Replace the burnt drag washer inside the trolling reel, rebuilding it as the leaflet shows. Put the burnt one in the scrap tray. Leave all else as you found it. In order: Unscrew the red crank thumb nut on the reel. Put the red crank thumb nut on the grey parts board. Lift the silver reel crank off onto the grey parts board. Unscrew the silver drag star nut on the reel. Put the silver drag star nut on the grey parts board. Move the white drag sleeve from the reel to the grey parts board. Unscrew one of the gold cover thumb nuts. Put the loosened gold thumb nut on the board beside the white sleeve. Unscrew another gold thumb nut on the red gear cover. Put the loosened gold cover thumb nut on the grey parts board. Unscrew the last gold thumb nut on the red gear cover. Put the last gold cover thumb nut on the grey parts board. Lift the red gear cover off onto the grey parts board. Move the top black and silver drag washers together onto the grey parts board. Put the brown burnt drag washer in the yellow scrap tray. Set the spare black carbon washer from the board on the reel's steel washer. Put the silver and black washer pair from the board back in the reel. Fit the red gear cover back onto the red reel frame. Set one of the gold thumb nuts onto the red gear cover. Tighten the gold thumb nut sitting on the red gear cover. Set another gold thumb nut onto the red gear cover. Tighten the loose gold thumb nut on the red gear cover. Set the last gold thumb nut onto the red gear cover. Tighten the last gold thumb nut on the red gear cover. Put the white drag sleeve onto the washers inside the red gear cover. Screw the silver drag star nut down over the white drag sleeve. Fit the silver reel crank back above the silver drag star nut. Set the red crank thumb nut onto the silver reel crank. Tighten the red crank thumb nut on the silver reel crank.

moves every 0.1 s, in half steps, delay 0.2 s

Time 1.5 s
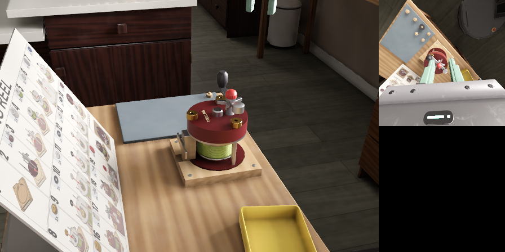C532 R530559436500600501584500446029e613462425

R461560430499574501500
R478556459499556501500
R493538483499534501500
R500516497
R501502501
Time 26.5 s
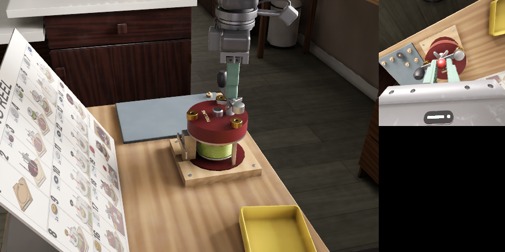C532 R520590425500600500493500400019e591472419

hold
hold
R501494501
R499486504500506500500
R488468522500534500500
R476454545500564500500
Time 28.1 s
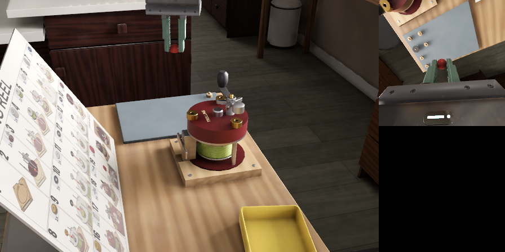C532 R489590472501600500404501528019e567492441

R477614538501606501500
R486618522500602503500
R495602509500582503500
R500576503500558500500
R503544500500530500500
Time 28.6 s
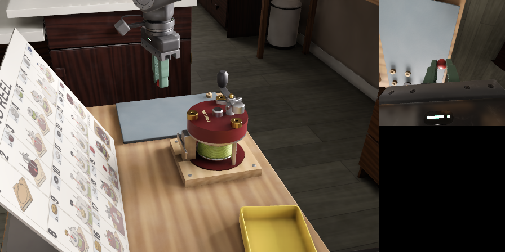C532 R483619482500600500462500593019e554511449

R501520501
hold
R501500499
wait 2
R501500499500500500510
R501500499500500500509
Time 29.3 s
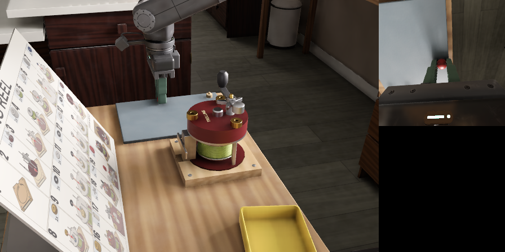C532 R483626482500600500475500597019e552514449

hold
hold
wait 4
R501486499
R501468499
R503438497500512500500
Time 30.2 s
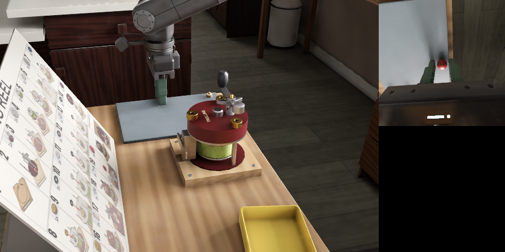C532 R483625482500600500475500597028e552514449

R505408494500534500500
R511390485500550500500
R520386475500556500500
R529392459500556500500
R539404441500556500500
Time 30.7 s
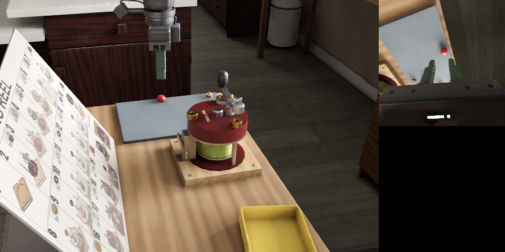C532 R485602479500600500507500600028e561500446

R550424424500556500500
R558444412499556499500
R561466405499556499500
R563484400500556500500
R567494399500556500500
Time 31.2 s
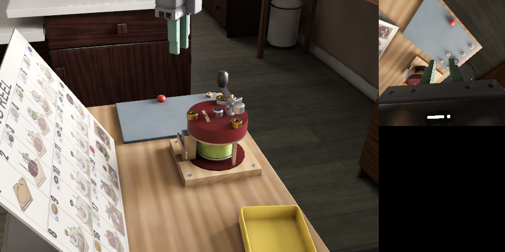C532 R496584461500600500551500586028e574485437

R567496399499556499500
R565498400499556499500
R565502400500556500500
R555514418500550500500
R535528449499538499500
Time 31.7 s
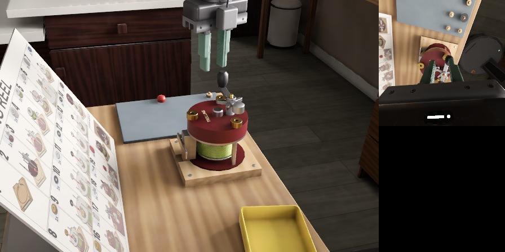C532 R515583432500600501590500545028e591472422

R516530479499524499500
R505516494
hold
hold
R501500501499502501500
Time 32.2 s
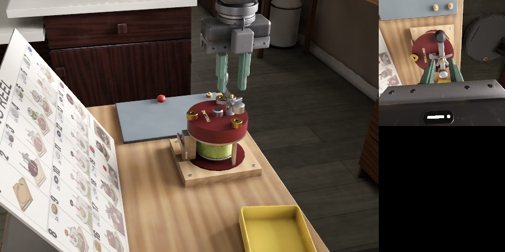C532 R520588425501600500596499526028e592471419

R503506500
R504520501500502500500
R503530500
R501524501
R501510501
hold
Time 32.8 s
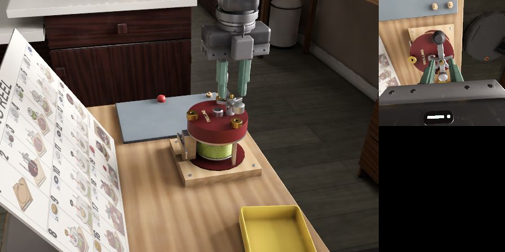C532 R520592425501600500597499525028e590473419

R503500500
hold
hold
R503498500499500501472
hold
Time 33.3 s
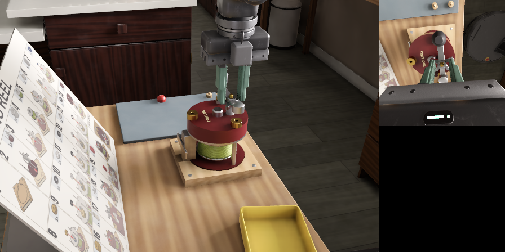C532 R520594425500600500597500525028e589473419

hold
R501498501
hold
hold
hold
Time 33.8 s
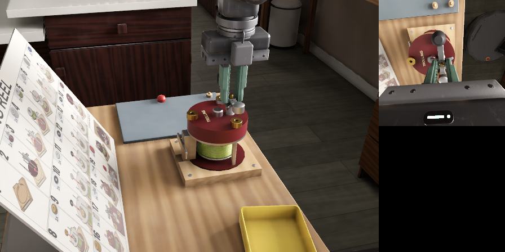C532 R520594425500600500597500525017e589473419

R503494500
R503488500
R501478501
R501470501
R501476501
hold
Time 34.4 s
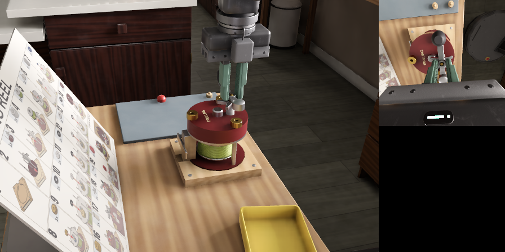C532 R520592425500600500597500525017e590472419

hold
hold
hold
R502494504
R489484525
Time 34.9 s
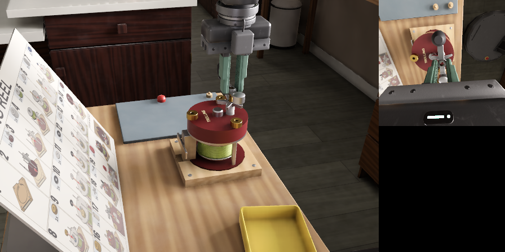C532 R520589425500600500597500525017e592471419

R472474552
R458478583
R446488602
R441500611
R442512609
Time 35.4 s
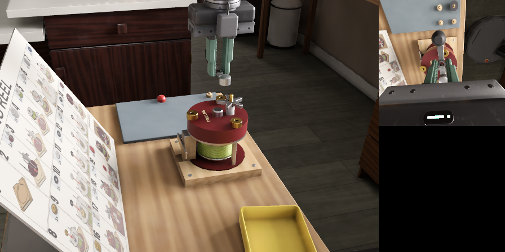C532 R511585441500600499597500525017e587474426

R447538601
R454566587
R465594566
R477610544
R489618525
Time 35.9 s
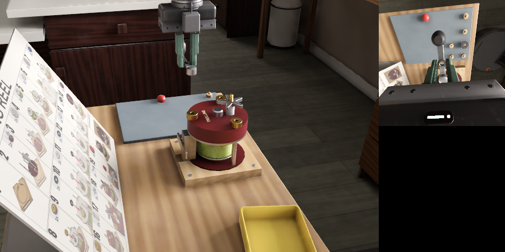C532 R497598466500600499597500525017e570489439

R495614512
R500586503
R501554499501500501500
R501526499
R501512499
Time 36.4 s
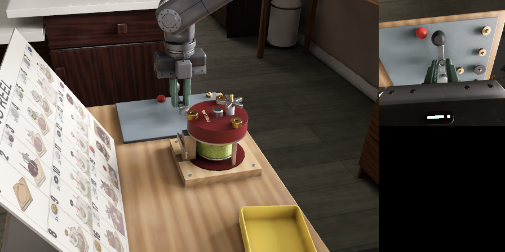C532 R495624469500600500597500525017e558502442

hold
R503500500
hold
hold
R501500499500500500539
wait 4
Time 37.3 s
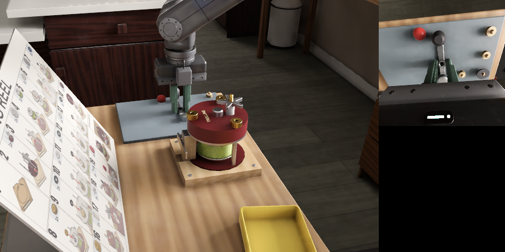C532 R495626469500600500597500525017e558504442

R501498501
hold
hold
R501488499
R501470499
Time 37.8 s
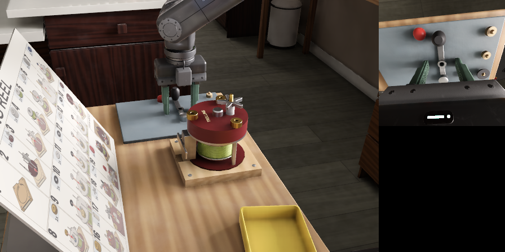C532 R495626469500600500597500525056e557504442

R503438497500496500500
R505400494500490500500
R512378484500486500500
R518374471500484500500
R531388450500482500500
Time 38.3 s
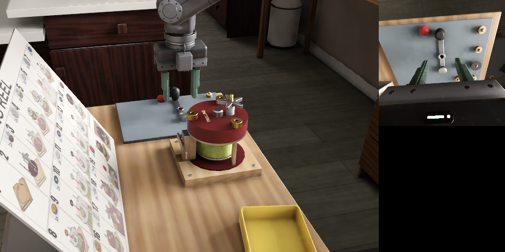C532 R496610468500600500596500530056e566493440

R544408427500482500500
R554436406500482500500
R562466392501482499500
R566490387500484497500
R568502386499484499500
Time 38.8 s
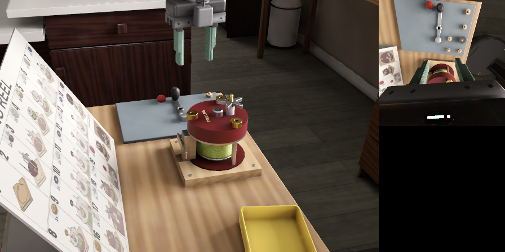C532 R505587453499600500590501543056e581478432

R559514405500484500500
R543524434500488500500
R524524465
R509512487497498500500
hold
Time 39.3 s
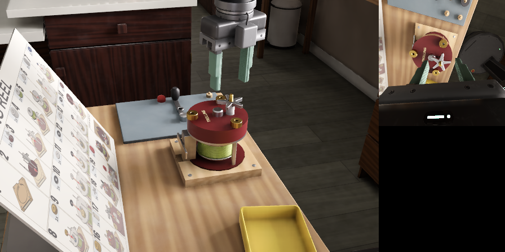C532 R521589426500600501583500556056e592471419

hold
hold
R501514501500506500500
R501526501500510500500
R501528501
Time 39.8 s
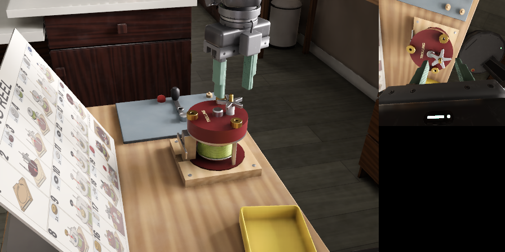C532 R521590425500600500583500556056e591472419

R503520500
R503510500
hold
R501500501
hold
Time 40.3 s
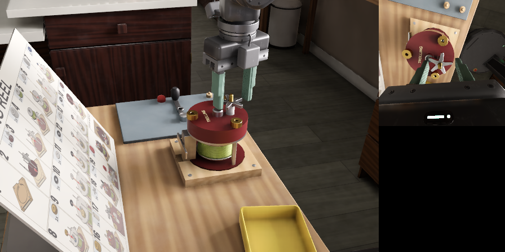C532 R521596425500600500585500553056e588474419

hold
R503498500
hold
R504498498
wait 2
R501498501
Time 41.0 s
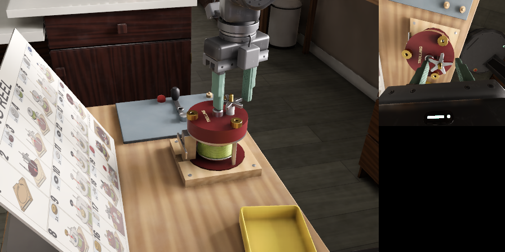C532 R521596425500600500585500553056e588474419

hold
R501498501500500500481
hold
hold
hold
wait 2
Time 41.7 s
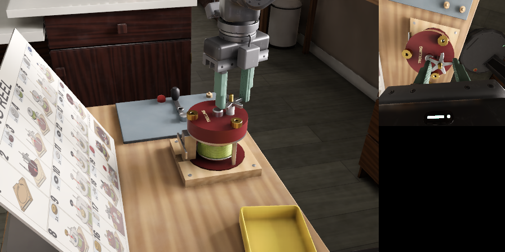C532 R521596425500600500585500553044e588474419

hold
R503498500500500500490
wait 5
R503498500500484500500
R501498501500466500500
R501498501500446500500
R500498500500428500500
R499498501500406500500
R499498501500390500500
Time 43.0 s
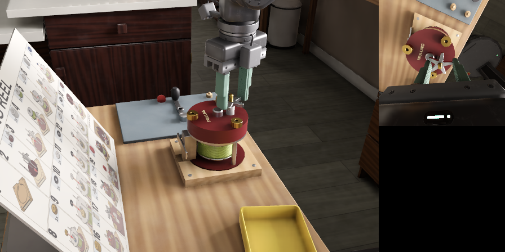C532 R521596426500600500567500575044e588474419

R497498500500382500500
R499498499500388500500
R499498499500430500500
R501498499500474500500
hold
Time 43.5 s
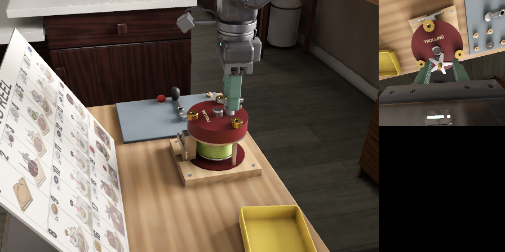C532 R520596426500600500477500597044e588474419

hold
R501498499500500500511
hold
hold
hold
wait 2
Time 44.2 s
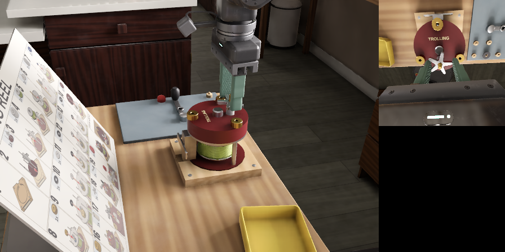C532 R520596426500600500471500596051e588474419

R506500503500502500500
R519502512500508500500
R531504522499512501500
R530502532499514501500
R522500536500516500500
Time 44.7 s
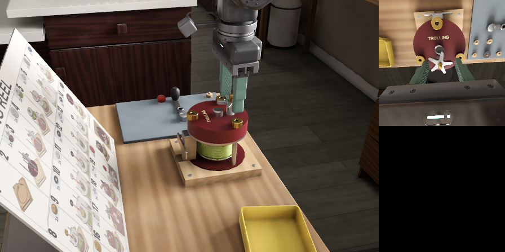C532 R522596427500600500475500597055e589473420

R511500539501516499500
R501500538500516500500
R489498536500516500500
R479498529501516501500
R473498518501514501500
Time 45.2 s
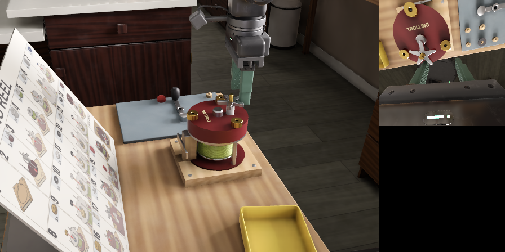C532 R525597436500600499489501599056e589473424

R468498506500514500500
R467500495500516500500
R471500485500516500500
R480498474501516501500
R488498465501516501500
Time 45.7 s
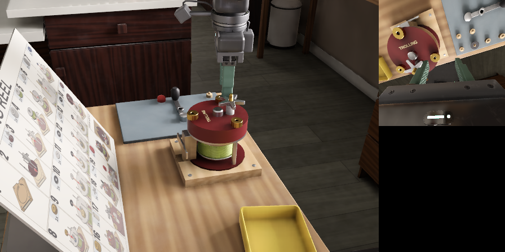C532 R518597439500600500502500600055e585476425

R499498462500516500500
R509498460499514501500
R522498463499514501500
R532498470500516500500
R539498481500516500500
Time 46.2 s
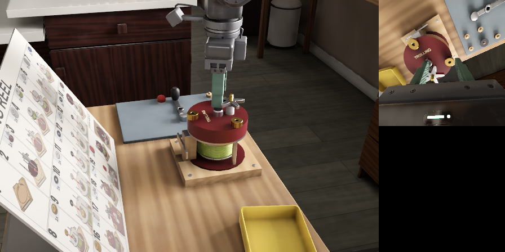C532 R515597431500600500516500599055e584476421

R543500491500514500500
R545498503499514499500
R542498513499516499500
R534498525500516500500
R526500531500514500500
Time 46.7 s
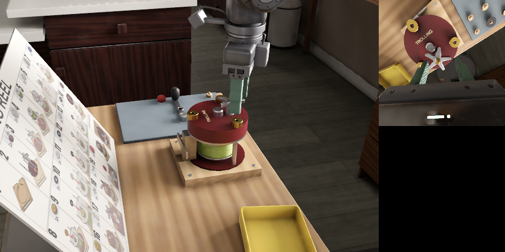C532 R525597426500600500530500596056e590472419

R516500536500514500500
R506498538500516500500
R493498534500516500500
R482498529500516500500
R473500518500516500500
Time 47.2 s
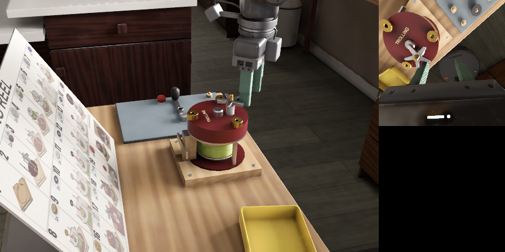C532 R530597435500600500544500590055e592471424

R468500509501516501500
R467500497501514501500
R470498486500514500500
R475498474500516500500
R483498466500516500500
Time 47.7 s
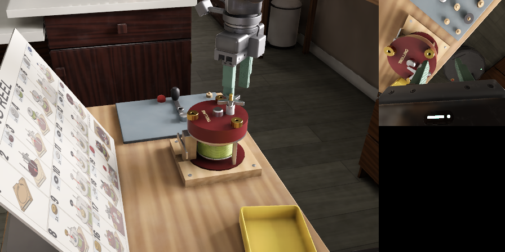C532 R523597438500600500556500583055e588473425

R494498459500516500500
R505498459499516501500
R516498461499514501500
R526498465500514500500
R536500475500516500500
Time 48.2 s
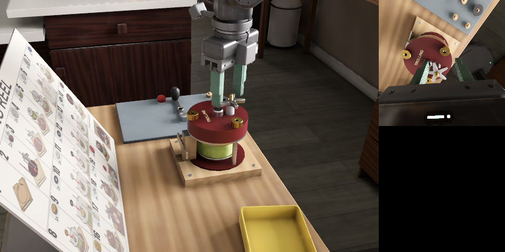C532 R520597428500600500568500573055e587474420

R540500485500516500500
R542498498500514500500
R543498506500514500500
R538498518500516500500
R530498527500516500500
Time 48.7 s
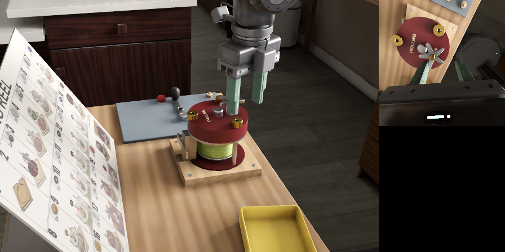C532 R529597424500600500578500563056e594471418

R517500532500514500500
R506500535500514500500
R493498534500516500500
R486498530500516500500
R476498521500516500500
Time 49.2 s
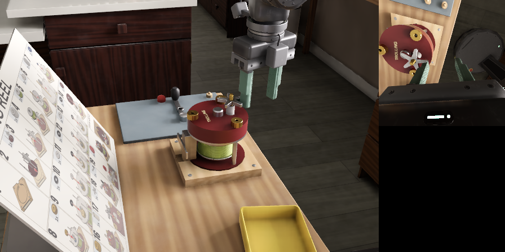C532 R534597431500600500586500552056e595470422

R470500513500516500500
R465500500500516500500
R465498488501514501500
R470498476501514501500
R476498467500516500500
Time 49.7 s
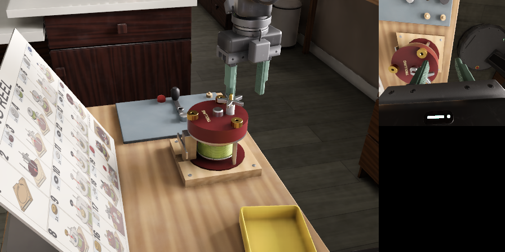C532 R526597434500600500592500538055e590473423

R487498461499516501500
R495498461499516501500
R500492473500520500500
R499488489500524500500
R501490499500516500500
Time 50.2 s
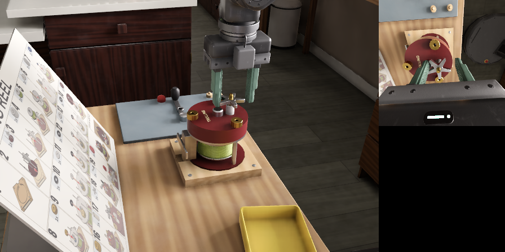C532 R522597426500600500597500526055e588474419

hold
hold
hold
R501498501499500501484
hold
hold
